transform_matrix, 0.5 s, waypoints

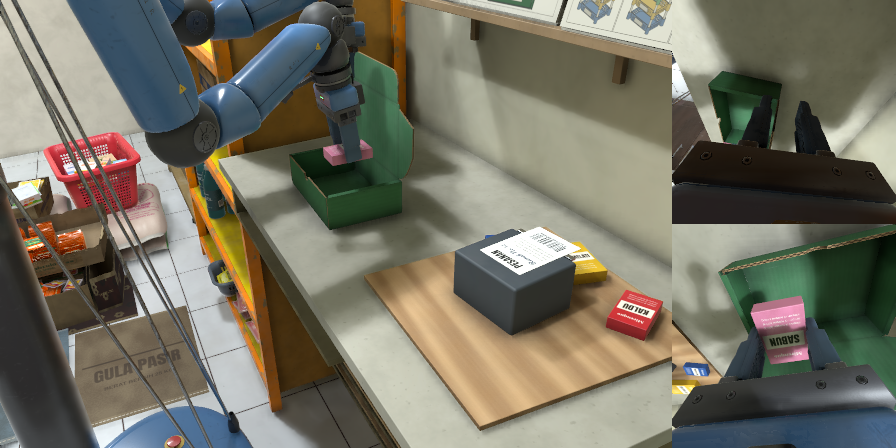R 488 -65 992, 14 -3 -99, 17 99 -1, 50. L 613 150 1042, -10 -20 -97, 98 -16 -7, 31. Base. Camera -18 -949 1401, 41 77 -48, 86 -50 -6
right matrix: -0.975 0.172 0.139 0.488 0.170 0.985 -0.031 -0.065 -0.142 -0.007 -0.990 0.992; gripper: 0.050
left matrix: 0.143 0.985 -0.099 0.613 0.967 -0.160 -0.200 0.150 -0.213 -0.067 -0.975 1.042; gripper: 0.031
base: 0.000 0.000 0.000

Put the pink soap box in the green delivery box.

right matrix: -0.975 0.171 0.139 0.512 0.169 0.985 -0.024 0.025 -0.141 0.001 -0.990 0.928; gripper: 0.048
left matrix: 0.143 0.985 -0.099 0.613 0.966 -0.160 -0.201 0.150 -0.214 -0.067 -0.975 1.043
